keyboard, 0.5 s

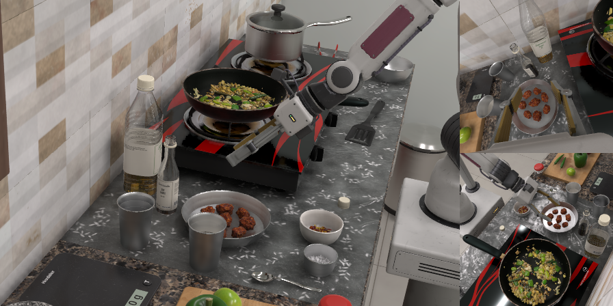R 88 764 1454, -72 70 2, 21 19 96, 72. Camera 917, 4 47 88, 100 -9 0

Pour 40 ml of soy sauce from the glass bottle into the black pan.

> a48 f33 s19 i11 e5 j8
